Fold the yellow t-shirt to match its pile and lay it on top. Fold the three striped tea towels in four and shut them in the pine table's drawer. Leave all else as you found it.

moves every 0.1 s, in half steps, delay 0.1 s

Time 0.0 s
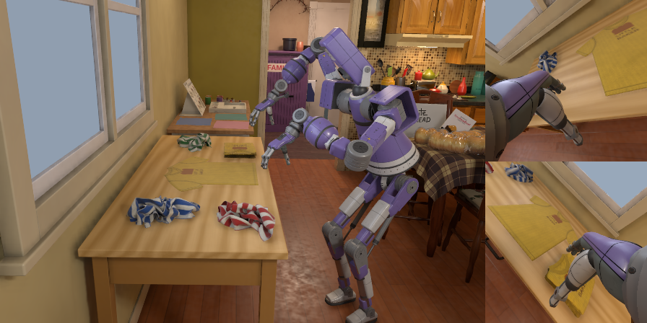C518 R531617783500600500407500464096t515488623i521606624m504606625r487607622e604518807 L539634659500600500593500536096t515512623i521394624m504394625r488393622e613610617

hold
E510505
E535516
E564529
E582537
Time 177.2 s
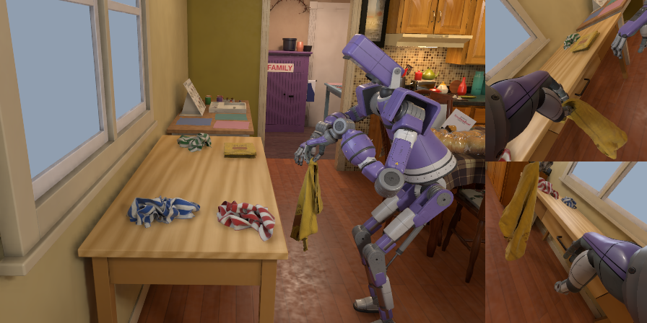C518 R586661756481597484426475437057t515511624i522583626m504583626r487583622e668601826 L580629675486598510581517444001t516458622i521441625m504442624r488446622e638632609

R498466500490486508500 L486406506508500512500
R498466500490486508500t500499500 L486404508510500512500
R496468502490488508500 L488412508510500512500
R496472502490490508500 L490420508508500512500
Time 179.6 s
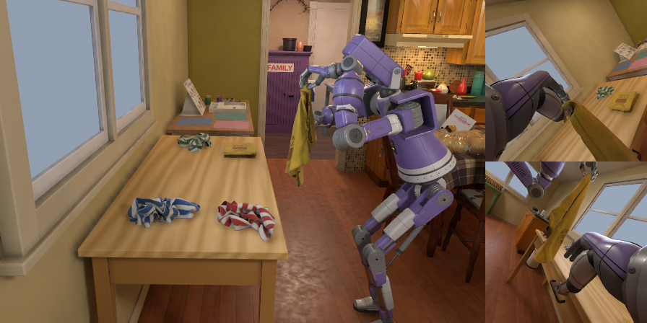C518 R584635751472582450460442428061t515509624i521585626m504585625r487585622e670602825 L570555685453582533567557453001t516458622i521442625m504442625r488447622e603594620

hold
hold
hold
hold
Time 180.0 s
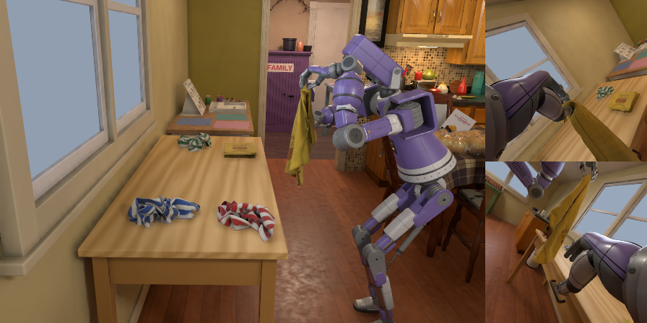C518 R584635751472582450460442428061t515509624i521585626m504585625r487585622e670602825 L570555685453582533567557453001t516458622i521442625m504442625r488447622e603594620

hold
hold
hold
hold
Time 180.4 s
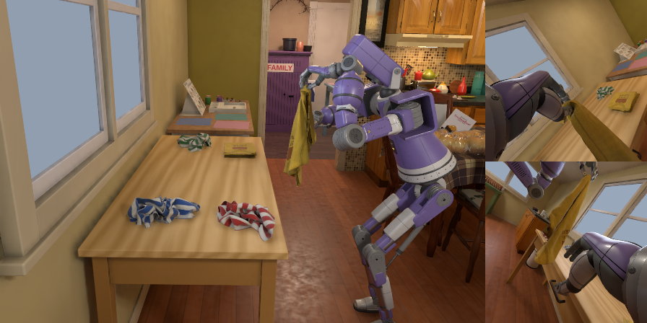C518 R584635751472582450460442428061t515509624i521585626m504585625r487585622e670602825 L570555685453582533567557453001t516458622i521442625m504442625r488447622e603594620

hold
hold
hold
hold
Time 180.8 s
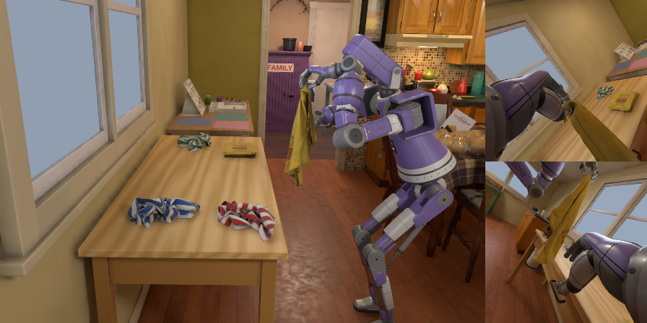C518 R584635751472582450460442428061t515509624i521585626m504585625r487585622e670602825 L570555685453582533567557453001t516458622i521442625m504442625r488447622e603594620

hold
hold
hold
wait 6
R498496504502506498500 L498498498500498500500
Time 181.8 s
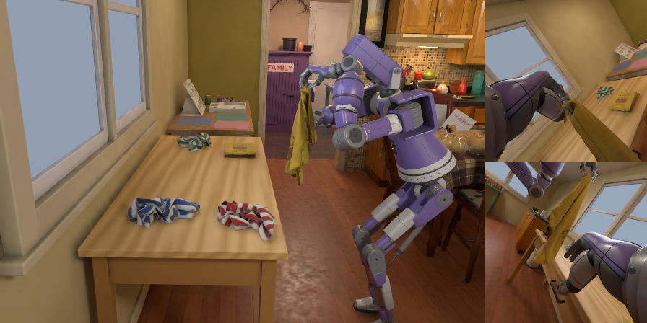C518 R584635751472582450460442428061t515509624i521585626m504585625r487585622e670602825 L570555685453582533567557453001t516458622i521442625m504442625r488447622e603594620

R496490506504512496500t500501500i500499500 L496494496502494502500
R496484506506518492500 L492488492502490504500
R494480506508524490500m500499500r500499500 L490486490502488504500
R492478506508526488500t500504500 L488484488500486504500
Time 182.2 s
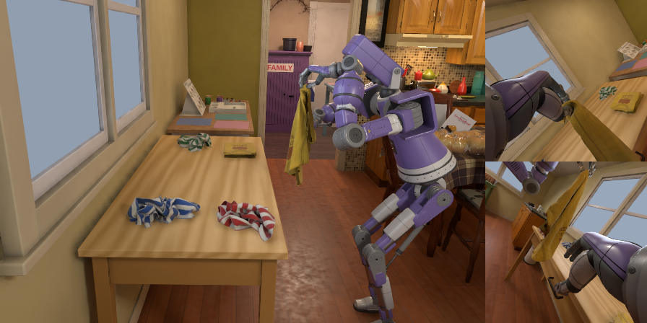C518 R583634752471584454453446430061t515509624i521584626m503585625r487585622e670596827 L569554684451581532568559456001t516458622i521442625m504442625r488447622e603593619

R492478504508526488500t500509500i500497500m501497500r500498500 L488486488500486502500
R492478504508526488500t500501500i500500499m500499500 L488484488502486502500
R492478506508526488500t500505500i500497500m500497500r500498500 L488484490502486504500
R492476508508528488500t500497500i500499500m500499500 L488484490502484504500
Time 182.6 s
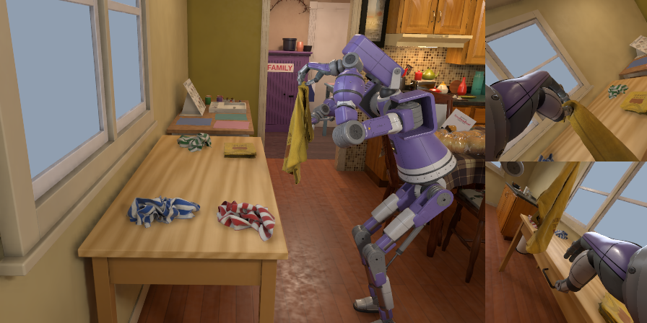C518 R581629754471589466435455438054t515514624i521583625m504583625r487584622e669586829 L566550681446580527571561464001t516458622i521442625m504442625r488447622e602589619

R490476508508528488500t500499500i501500500r500498500 L488484488502484504500
R490476508508528490500i500499500m500499500 L488484488502486504500
R490478508508528490500i501500500r500498500 L488484488500486504500
R490478508508528488500i500498500 L488484490500486504500
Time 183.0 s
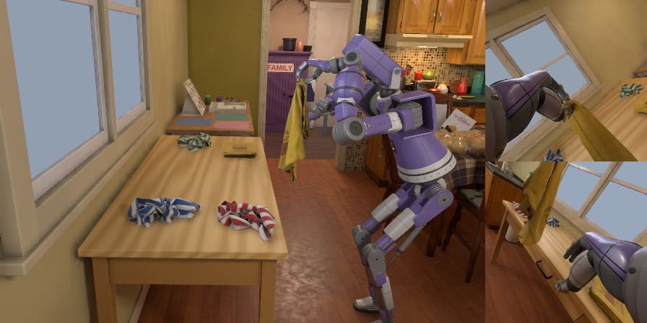C518 R580625755472593476423463448054t515513624i521582625m504582626r487582622e668585829 L564547679441578523573563472001t516458622i521442625m504442625r488447622e602587619

R490478508508528488500t500501500i500498500m500498500 L488484490502486504500
R490478506508526488500t500505500i500497500 L488484490502486504500
R490478506508526490500t500502500m500498500r500498500 L488486490502486504500
R490476508508528490500t500505500i500497500m500498500 L486484490502486504500
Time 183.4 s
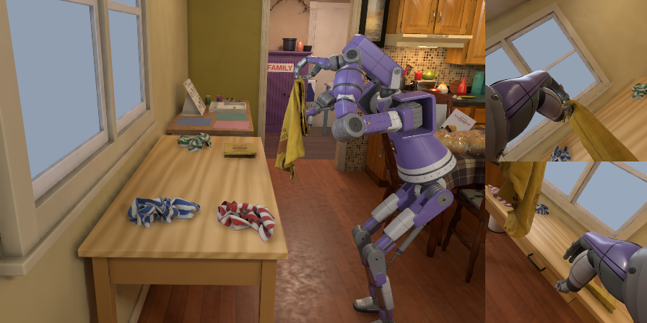C518 R578620757477596487410474464049t515515624i521579626m504580626r487581622e660577828 L561544676437576516573565480001t516458622i521442625m504442625r488447622e601583620

R490478508508526490500t501500500i500499500m500499500 L488484488502486504500
R492482506506522490500t500499500 L490488490500488502500
R494488504504516492500 L492492494500492502500
L496494498
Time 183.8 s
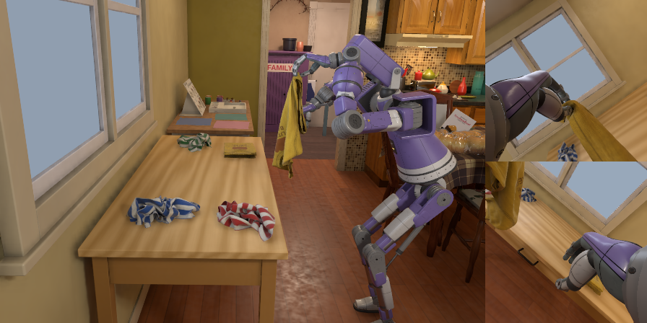C518 R576616759481598495404481478046t515517624i521578626m504578626r487579622e655571827 L558541674435575512574566487001t516458622i521442625m504442625r488447622e601581620

R500496500502502500500
hold
hold
hold
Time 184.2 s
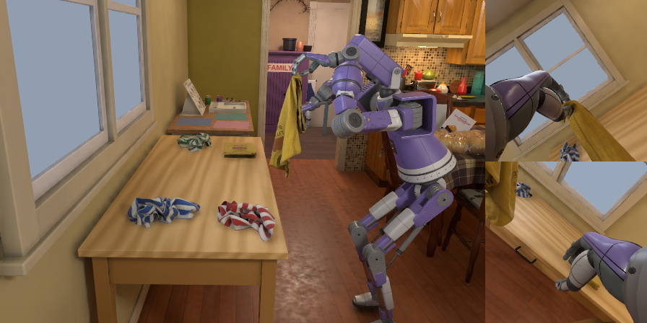C518 R576615759483598497403482481048t515515624i521578626m504578626r487579622e653569827 L558541674434574511573567488001t515458622i521442625m504442625r488447622e601581620

hold
B502499500
B509496500
R498502500 B521491500
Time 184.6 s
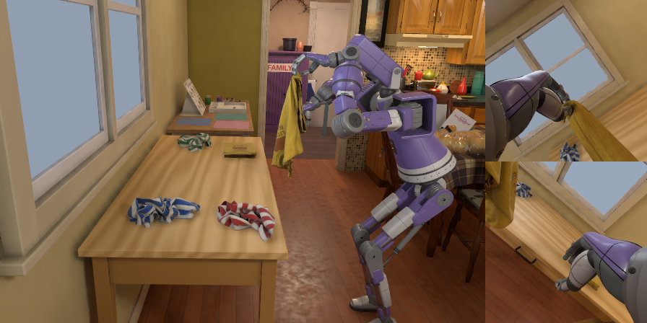C518 R576615759482598497403482481048t515515624i521578626m504578626r487579622e652569827 L558541674434574511573567488001t515458622i521442625m504442625r488447622e600581621

B534485500
B544480500
B553476499
B558474499
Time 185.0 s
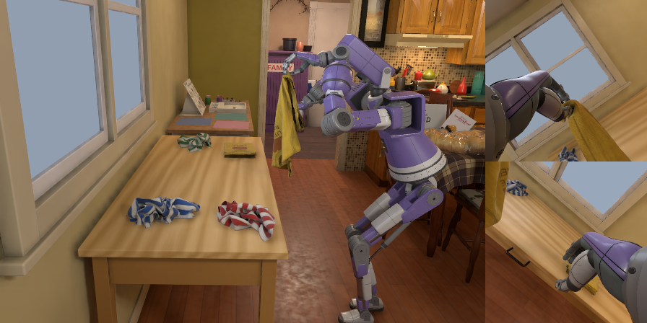C518 R561615765482598497403482481048t515515624i521578626m504578626r487579622e635569834 L543541680434574511573567488001t515458622i521442625m504442625r488447622e583581628

B561473500
B561472500
B558473500
B551477499
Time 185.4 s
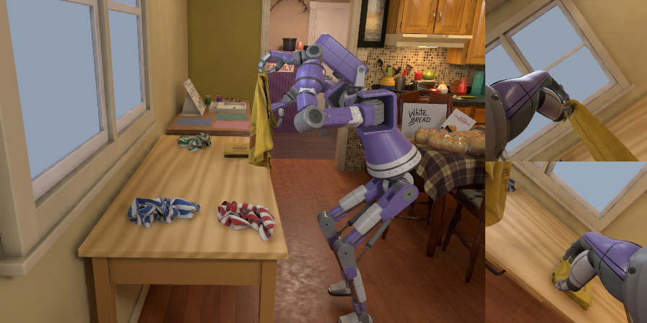C518 R536616777483598497403482481048t515515624i521578626m504578626r487579622e610569845 L517541691434574511573567488001t515458622i521442625m504442625r488447622e558581639

B544481500
B533485500
B522490500
hold
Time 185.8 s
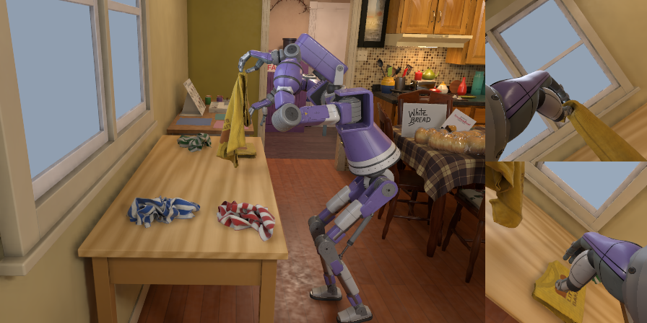C518 R518616784483598497403482481048t515515624i521578626m504578626r487579622e595569852 L500541699434574511573567488001t515458622i521442625m504442625r488447622e543581645

hold
hold
hold
hold
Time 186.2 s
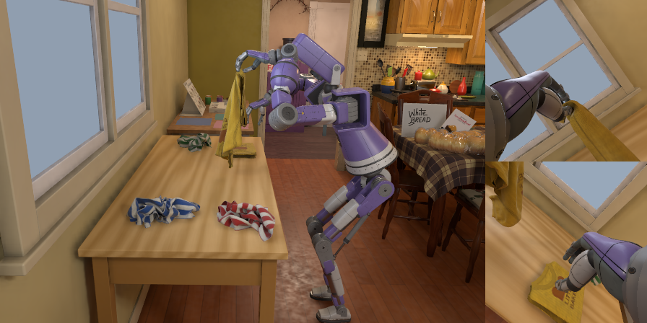C518 R519615784482598497403482481048t515515624i521578626m504578626r487579622e595569852 L501540699434574511573567488001t515458622i521442625m504442625r488447622e543581645

hold
hold
hold
hold
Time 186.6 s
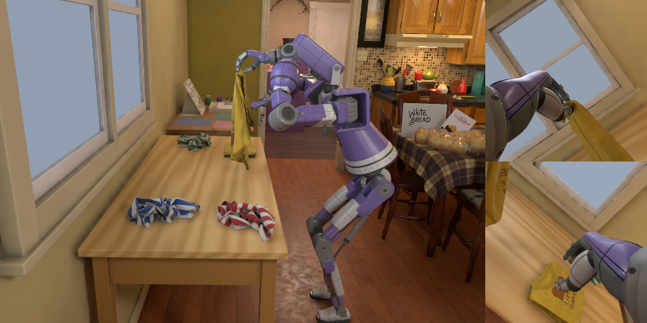C518 R518615784482598497403482481048t515515624i521578626m504578626r487579622e595569852 L500541699434574511573567488001t515458622i521442625m504442625r488447622e543581645

hold
hold
L496512494500498498500
L492528486500496496500
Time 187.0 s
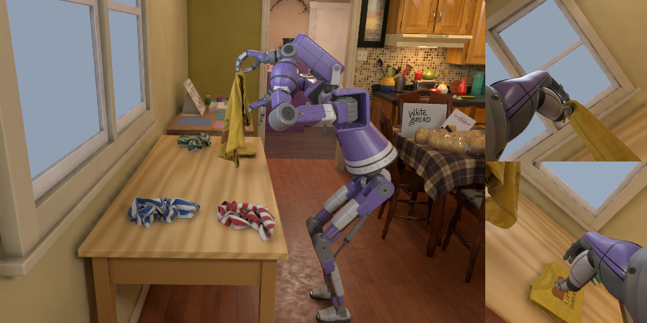C518 R518615785483598497403482481048t515515624i521578626m504578626r487579622e595569852 L500541699434574511573567488001t515458622i521442625m504442625r488447622e543581646

L484548478500494494500
L480558472498492492500
L476564468498492490500
L476564466498492490500
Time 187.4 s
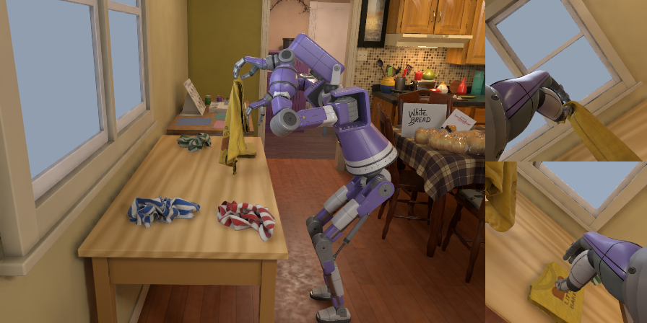C518 R518615784483598497403482481048t515515624i521578626m504578626r487579622e595569852 L497549695437577508576564491001t515458622i521442625m504442625r488447622e545587642

L476564466500494490500
L476562466500496488500
L474562464500496488500
L474560464498496488500
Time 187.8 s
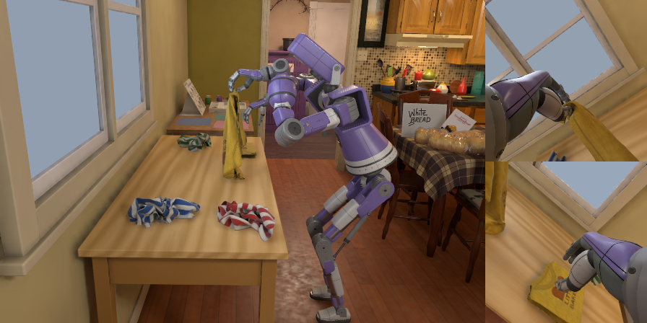C518 R518615784482598497403482481048t515515624i521578626m504578626r487579622e595569852 L492564687443582505582557494001t515458622i521442625m504442625r488447622e551598636

L475562462498498488500
L475560462500498488500
L475560462500498488500
L473560462498498486500
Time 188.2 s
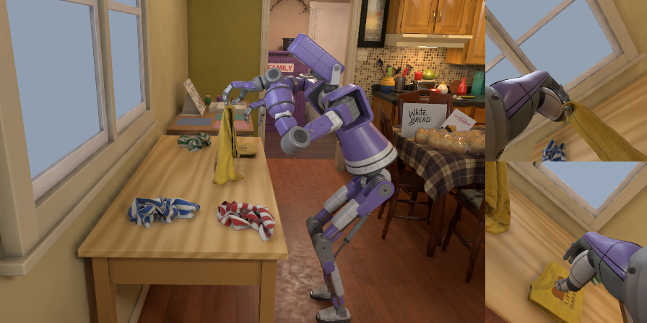C518 R518615784482598497403482481048t515515624i521578626m504578626r487579622e595569852 L487577679450587504587550495001t515458622i521442625m504442625r488447622e557604632

L473560462498496488500
L473560462500496488500
L475562462500498488500
L475562462498498488500e522510484
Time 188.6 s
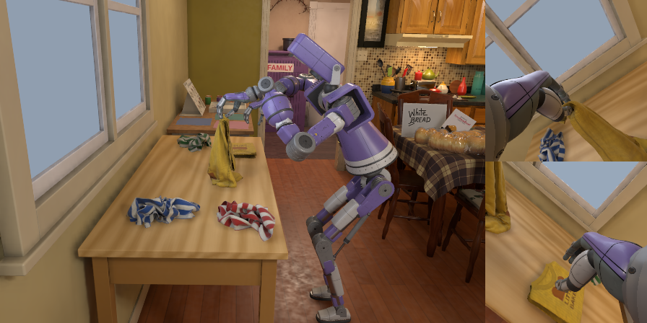C518 R518615785482598497403482481048t515515624i521578626m504578626r487579622e595569852 L482590671459591502591542497001t515458622i521442625m504442625r488447622e561608629

L473562462498498488500
L473560462500496488500
L475562462500496488500
L475562462500496490500i499509497
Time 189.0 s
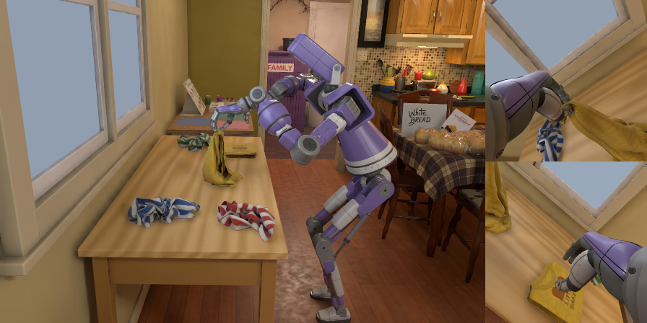C518 R518615784482598497403482481048t515515624i521578626m504578626r487579622e595568852 L476602663467594501594533498001t515458622i521442625m504442625r488447622e565610627

L475562462500496492500
L476560464500496494500
L476560464500494494500m500504498
L475562462500494492500r500501500
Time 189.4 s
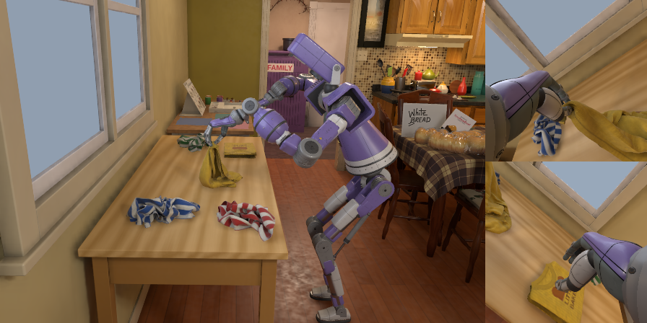C518 R518615784482598497403482481048t515515624i521578626m504578626r487579622e595568852 L472614656472596500596528500001t515458622i521442625m504442625r488447622e567612627

L475562462500496492500
L475562462500496494500
L477562462500494494500
L477562462500494494500t502489496
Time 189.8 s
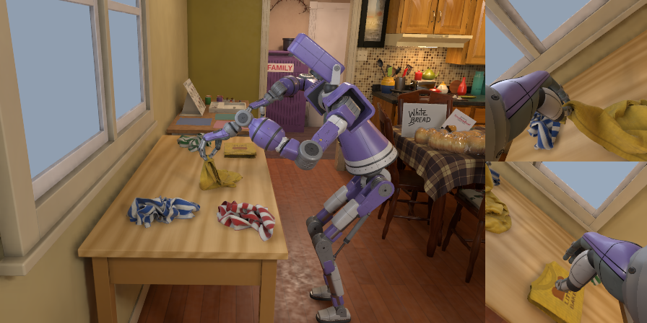C518 R518615784482598497403482481048t515515624i521578626m504578626r487579622e595568852 L466628648478597500597522504001t515458622i521442625m504443625r488447622e567615628

L476560464500496494500
L475562462498496494500
L475562462498494494500
L476560464500494494500
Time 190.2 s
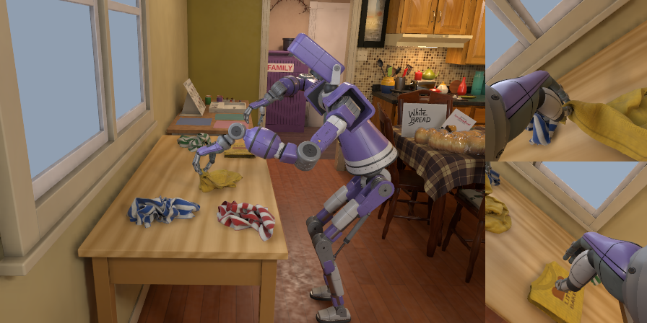C518 R518615784482598497403482481048t515515624i521578626m504578626r487579622e595568852 L462641640482598499598518507001t515458622i521442625m504443625r488447622e565616631

L480548470500496494500
L486536478
L494518488
L498508496500498500500
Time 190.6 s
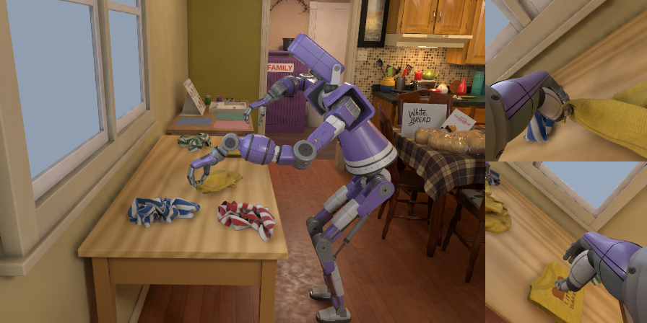C518 R518615785482598497403482481048t515515624i521578626m504578626r487579622e595568852 L458650634486599499599514510001t515458622i521442625m504443625r488447622e563616633

hold
hold
hold
hold
hold
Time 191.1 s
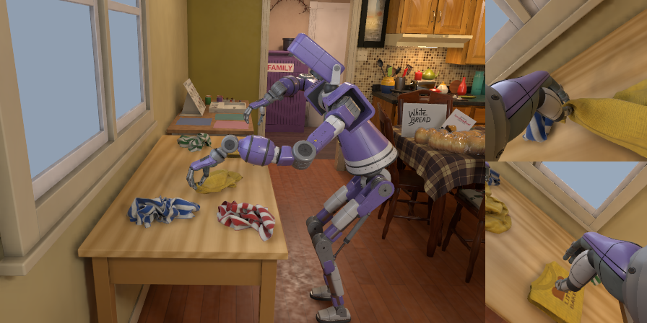C518 R518615785482598497403482481048t515515624i521578626m504578626r487579622e595568852 L458651634486599499598514510001t515458622i521442625m504443625r488447622e563616634

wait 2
L500500502 B500501500
L502500506 B500503500
L502500508 B501504500
L504500510 B502506500
L504500516 B502507500
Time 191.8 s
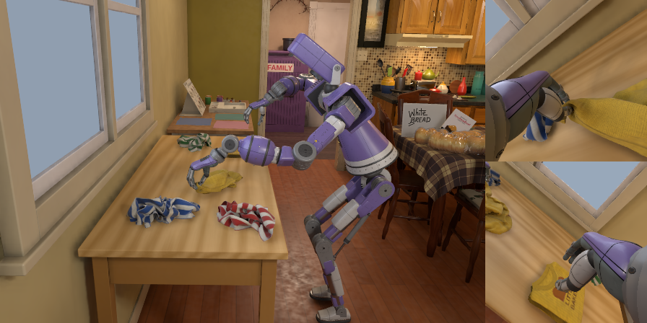C518 R518615783482598497403482481048t515515624i521578626m504578626r487579622e595568851 L458650634486599499598514510001t515458622i521442625m504443625r488447622e563617633

L504502518 B502509500
L506500520 B502510500
L506498524 B503512500
L506500526 B503513500
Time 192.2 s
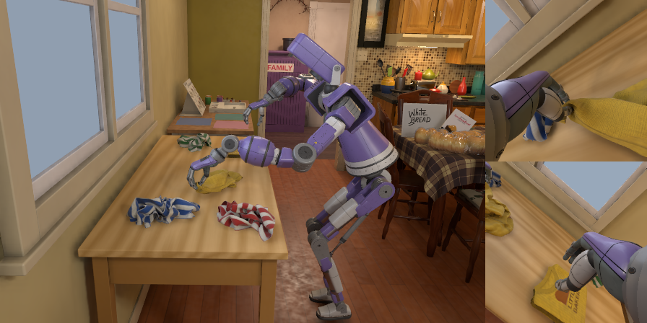C518 R517615779482598497403482481048t515515624i521578626m504578626r487579622e594568846 L458650634486599498598514510001t515458622i521442625m504443625r488447622e562618629

L506502526 B504514500
L508502528 B504514500
L508500530 B504515500
L508500534 B504516499
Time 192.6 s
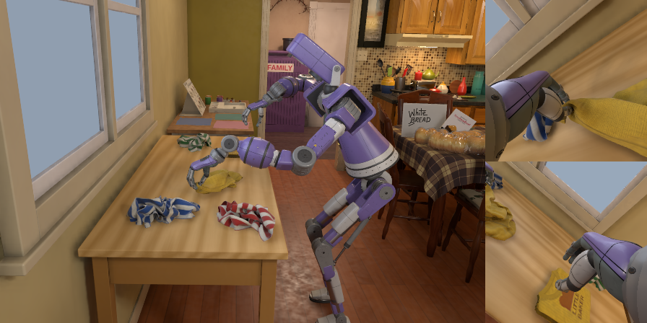C518 R515615774482598497403482481048t515515624i521578626m504578626r487579622e593568842 L458651634486599498598514510001t515458622i521442625m504443625r488447622e562620625

L508500534 B504517499
L508500534 B504517500
L508500532e500504502 B504517500
L510500534 B504517500
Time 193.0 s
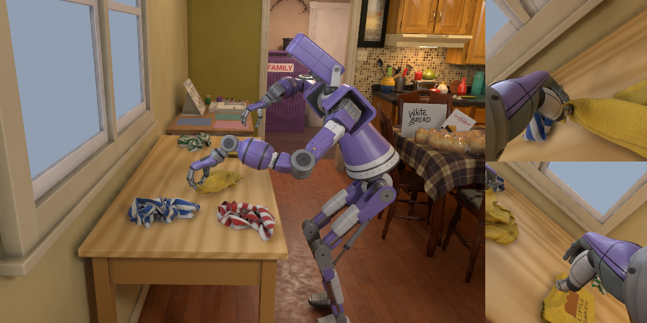C518 R514615766483598497403482482048t515515624i521578626m504578626r487579622e591569833 L458650634486599499598514510001t515458622i521442625m504443625r488447622e560622618

L508500534 B504517500
L508500534 B505516500
L508500532 B505516500
L508500532 B504515500
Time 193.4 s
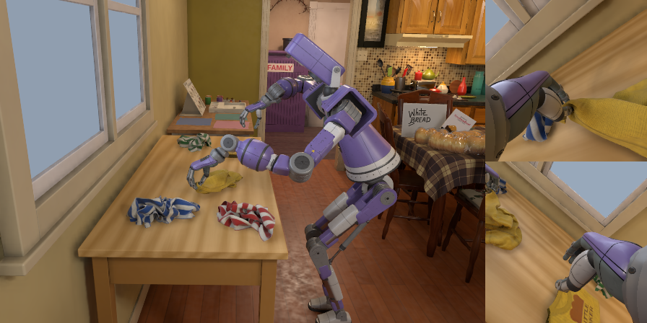C518 R512615759482598497403482482048t515515624i521578626m504578626r487579622e589569826 L458650634486599499598514510001t515458622i521442625m504443625r488447622e558623613

L508500530 B503515500
L508498528 B503514500
L506500526 B503513500
L504502522 B503511500
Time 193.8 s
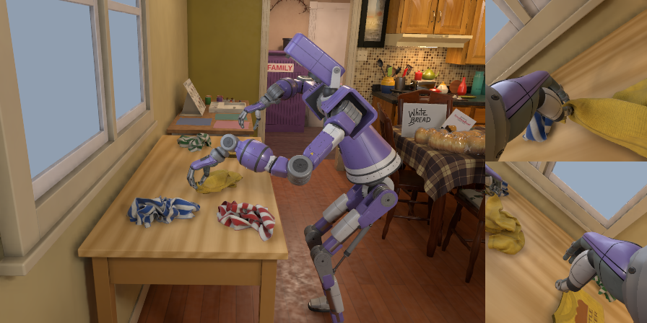C518 R511615753482598497403482482048t515515624i521578626m504578626r487579622e588569821 L458650634486599499598514510001t515458622i521442625m504443625r488447622e557625609

L504500522 B503510499
L506500518 B502508500
L504500514 B502507500
L504500510 B501505500
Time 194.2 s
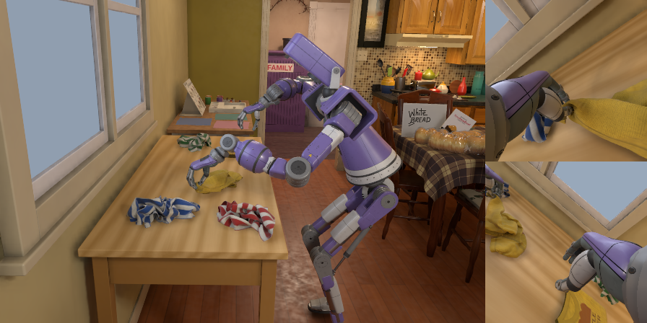C518 R510615750482598497403482482048t515515624i521578626m504578626r487579622e587569817 L458651634486599499598514510001t515458622i521442625m504443625r488447622e555626607

L502500508 B501504500
hold
hold
hold
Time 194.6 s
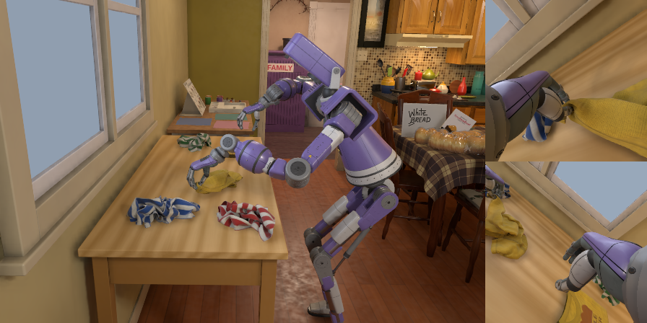C518 R510615749482598497403482482048t515515624i521578626m504578626r487579622e587569816 L458651634486599499598514510001t515458622i521442625m504443625r488447622e555626606

hold
R500500502
R500500508500502500500
R500502516500506500500
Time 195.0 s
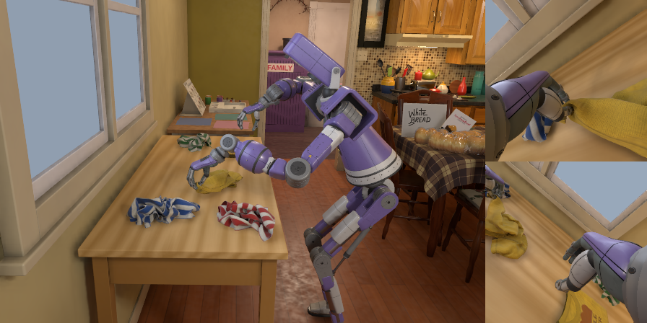C518 R510615750482598497403482482048t515515624i521578626m504578626r487579622e588569816 L458651634486599499598514510001t515458622i521442625m504443625r488447622e555626606

R500504526500512500500
R500506534500514500500
R502508542498518500500
R501510546498520500500
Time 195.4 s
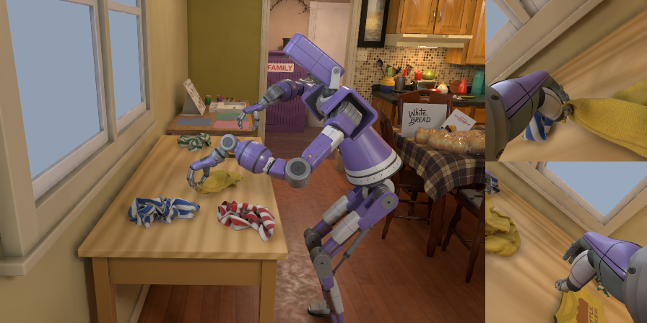C518 R509616755482598498402482490048t515515624i521578626m504578626r487579622e590572817 L458651634486599499598514510001t515458622i521442625m504443625r488447622e555626606

R503516548496522498500
R503520546494522498500e530538502
R506524538492522498500e524554500 Le498500500
R506528530490522498500e518566496
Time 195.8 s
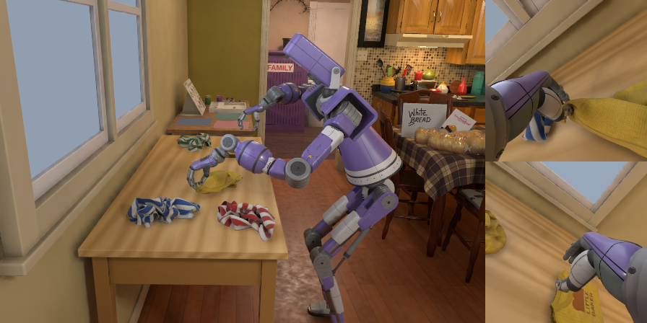C518 R511620766483599497402483507048t515515624i521578626m504578626r487579622e597581818 L458651634486599499598514510001t515458622i521442625m504443625r488447622e555626606

R502534514488520496500e508578494
R500542500486518494500e494584486
R494536482486512494500e482578482
R490536464486508494500e470580476
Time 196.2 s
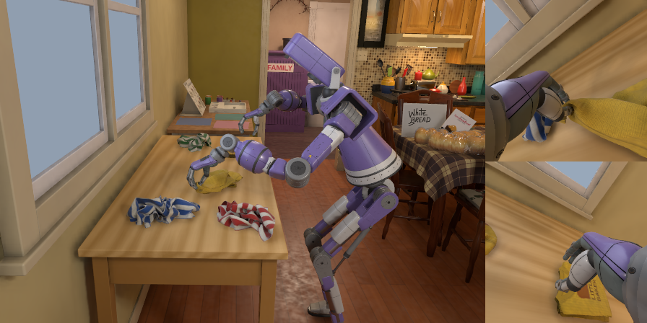C518 R511628766486598489403488521048t515515624i521578626m504578626r487579622e597598816 L458650634486599499598514510001t515458622i521442625m504443625r488447622e555626606

R487530446486502496500e456576467
R483526428488498496500
R481516416490494496500
R479506406494488498500e423550453
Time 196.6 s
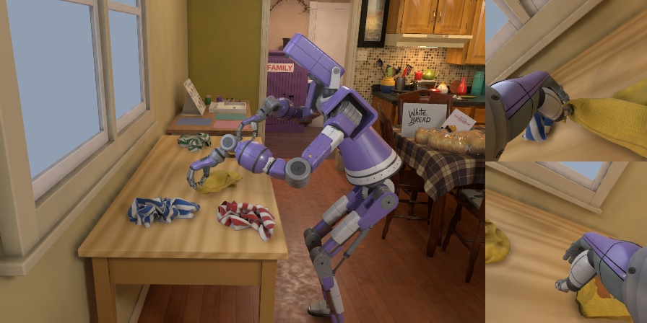C518 R507633752489598481403493521048t515515624i521578626m504578626r487579622e586613808 L458651634486599499598514510001t515458622i521442625m504443625r488447622e555626606

R479498396496484500500e417536449
R483490394500482502500e413522447
R487482392504480504500e409512443
R491478396508480506500e411500443
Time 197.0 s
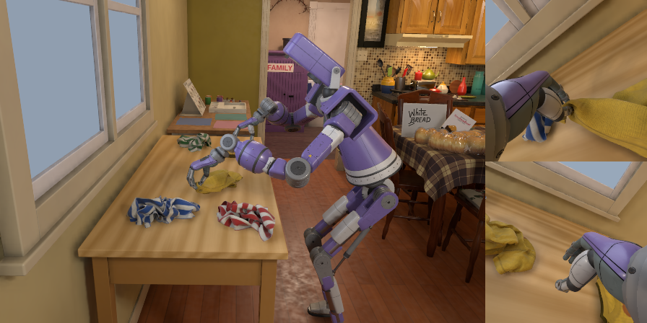C518 R504631730491597480401492509048t515515624i521578626m504578626r487579622e568619797 L458651634486599499598514510001t515458622i521442625m504443625r488447622e555626606

R495474402510480508500e417490443
R499472410512480508500e423482445
R503472420512480508500e433476449
R505474430514482510500e441472453
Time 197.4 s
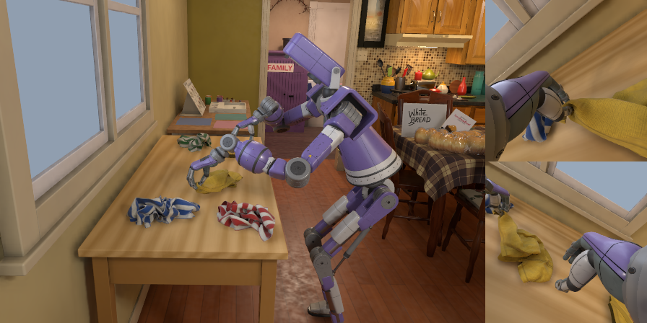C518 R503626712488598487401487494048t515515624i521578626m504578626r487579622e552615785 L458651634486599499598514510001t515458622i521442625m504443625r488447622e555626606

R507478442514486510500e448472457
R507480454512488510500e458474466
R504484462510490508500e468476472
R504488472508492506500e476480480
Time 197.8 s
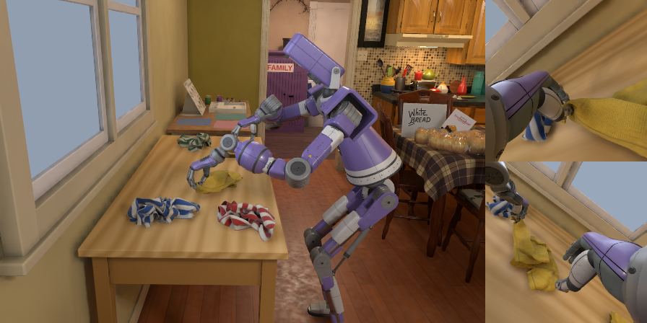C518 R504622703482598493403481485048t515515624i521578626m504578626r487579622e544611779 L458651634486599499598514510001t515458622i521442625m504443625r488447622e555626606

R504492482504496504500
R502496492502498502500
hold
hold
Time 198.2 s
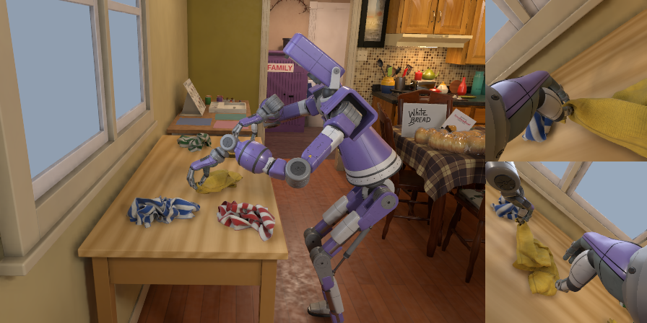C518 R505620699480598496404479482048t515515624i521578626m504578626r487579622e540608776 L458651634486599499598514510001t515458622i521442625m504443625r488447622e555626606

R498508490 L496500498500502500500
R496518478500500498500t500501500i500499500m500499500r500499500 L492500494500504498500
R494530464 L486500492500506498500
R491538454502502496500r500498500 L482500490500508498500
R491542450t500501500m500499500 L480498490500510498500
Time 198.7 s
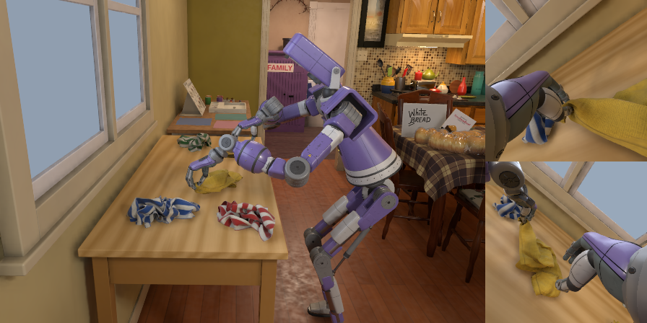C518 R504625694481598496404480482046t515516624i521577626m504578626r487578622e539611769 L456651633487599499599513507001t515458622i521442625m504443625r488447622e553624606

R491540450500502496500i500499500 L480500488500510498500
R491540450500502496500t500505499i500497499m500498499e493514456 L480500488500510498500
R491540450500502496500t500502500i500499500m500499500r500499500e493512456 L480500488500510496500
R491540450t500504500i500497500m500498500e495514456 L480498490500510496500
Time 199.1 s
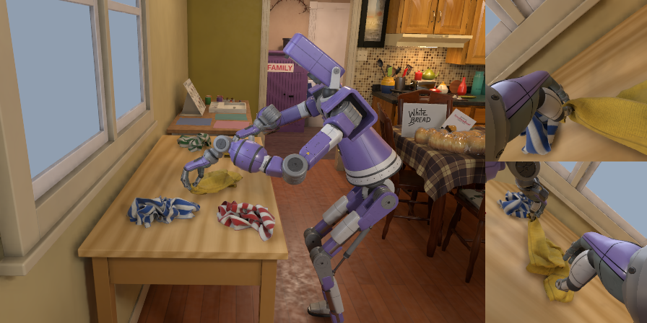C518 R502633684484599498403484483042t515519624i521575625m504576625r487577622e537614760 L452651631489599500599511500001t515458622i521442625m504443625r488447622e551621607

R493540452500502498500t500499500i500501500m500501500e497516456 L480500490500508498500
R492534458500502498500t500499500i499500500m500499500 L484500492500508498500
R494524470i500501500 L488500492
R498514484500500498500m500499500
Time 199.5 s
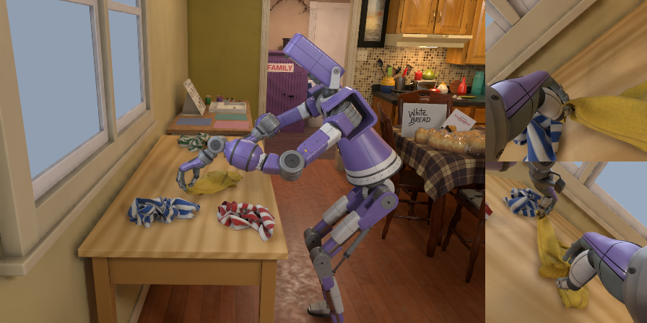C518 R500641674486599498402486484042t515519624i521575625m504576625r487576622e537617752 L449651629491600501599509494001t515458622i521442625m504443625r488447622e548618608

hold
R500498500 L500500500
L500500500500502500500
hold
